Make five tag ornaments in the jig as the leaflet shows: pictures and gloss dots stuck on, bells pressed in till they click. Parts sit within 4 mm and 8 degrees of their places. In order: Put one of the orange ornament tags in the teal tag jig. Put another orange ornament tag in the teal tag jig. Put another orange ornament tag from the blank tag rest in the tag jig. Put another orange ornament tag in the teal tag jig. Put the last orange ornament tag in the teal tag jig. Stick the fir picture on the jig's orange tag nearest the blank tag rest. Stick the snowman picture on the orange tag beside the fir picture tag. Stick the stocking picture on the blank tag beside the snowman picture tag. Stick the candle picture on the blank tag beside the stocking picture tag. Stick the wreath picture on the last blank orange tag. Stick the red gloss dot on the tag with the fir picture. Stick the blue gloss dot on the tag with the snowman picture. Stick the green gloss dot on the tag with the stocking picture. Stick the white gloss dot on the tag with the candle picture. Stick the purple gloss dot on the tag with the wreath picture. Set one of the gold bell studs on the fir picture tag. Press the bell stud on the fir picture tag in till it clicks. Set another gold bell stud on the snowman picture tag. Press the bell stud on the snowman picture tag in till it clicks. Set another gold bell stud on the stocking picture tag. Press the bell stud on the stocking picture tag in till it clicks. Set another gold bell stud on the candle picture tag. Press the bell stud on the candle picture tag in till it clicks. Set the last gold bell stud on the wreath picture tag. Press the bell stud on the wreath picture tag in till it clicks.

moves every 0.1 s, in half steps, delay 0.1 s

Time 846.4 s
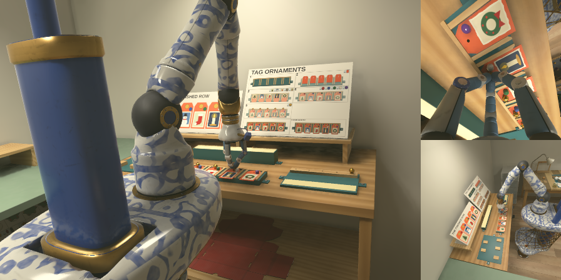C514 R517588511499600500400499495002t500492646i509504647m492504647e513463460

R504508501
R504498501
R502490500
R500490500
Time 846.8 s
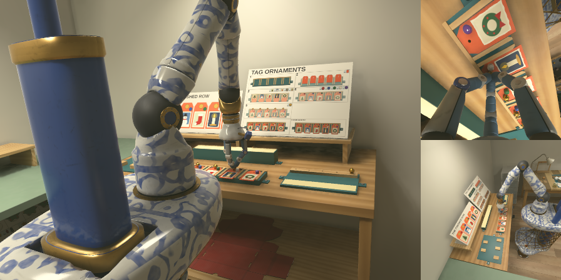C514 R517587511499600500400499495000t500493646i507504647m493504647e513462459

hold
Rt500506498i492495495m508495495
Rt500507497i490495494m509494494
R506500499500502500500m510494494
R527498492500516500500t500502498i495497496m505497496
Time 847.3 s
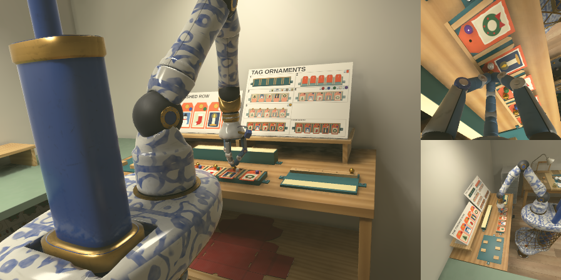C514 R517586511499600500400499496000t500493646i506504647m494504647e513462459

R552498483500532500500t500494500i504502499m496502499
R580498473500548500500t500488501i510505500m490505500
R596498471500560498500t500489501i510506501
R604496468500564498500
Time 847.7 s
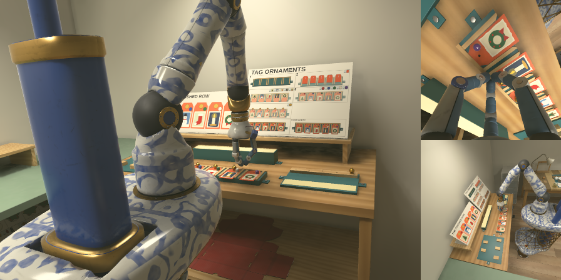C514 R530586508499600500403499523012t500485647i512507646m488507646e517462455

R604496468500564498500
R605496467500564498500i501501500m498501500
R604496470500564498500
R602498470500564498500
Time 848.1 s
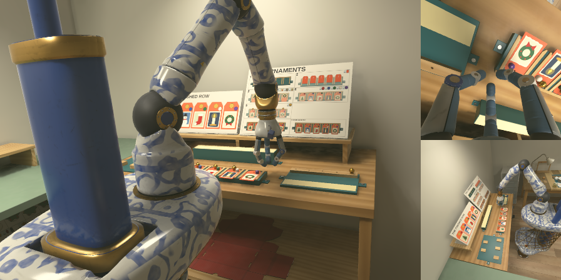C514 R553585500499600500424500565023t500481647i517510647m484509647e523465452

R604498468500564498500
R604496468500564498500
R602496468500562498500
R604496468500562498500
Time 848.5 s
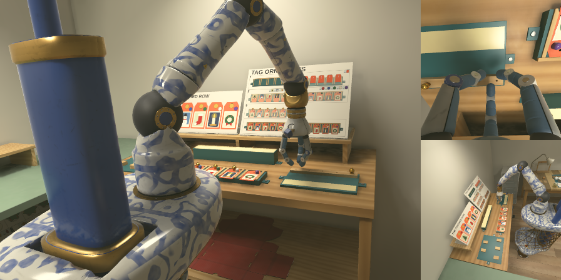C514 R575585494499600500463500593023t500481647i517510647m483510647e530471451

R604498470502558498500
R606498469502536498500
R604500468500514498500
R586500473
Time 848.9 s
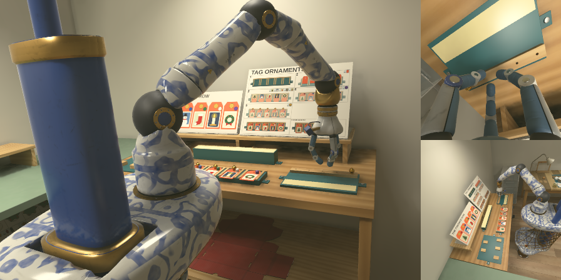C514 R597584487499600500496500600023t500481647i517510647m483510647e539482449

R564500482
R534500489
R511500496
hold
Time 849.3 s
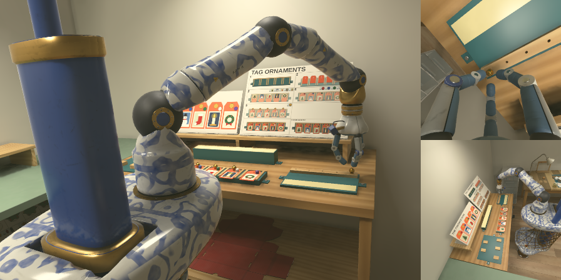C514 R609584483499600500496500600023t500481647i517510647m483510647e543488448

hold
R500514502
R502528502
R502530502500500502500
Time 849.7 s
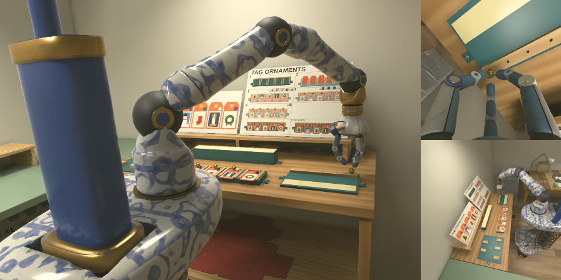C514 R609586483500600500496500600023t500481647i517510647m483510647e544489449

R500524500
R500514500
hold
hold
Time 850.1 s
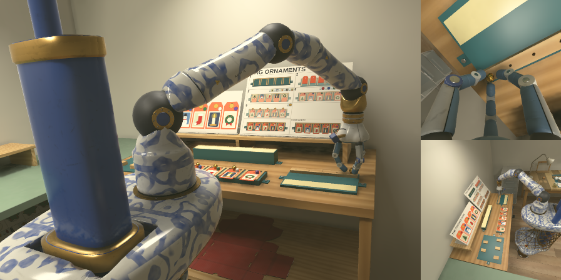C514 R609591483499600500496500600023t500481647i517510647m483510647e545492449

hold
Rt500505500i495497500m505497500
hold
Rt500506500i495497500m505497500
Rt500506500i495497500m505497500
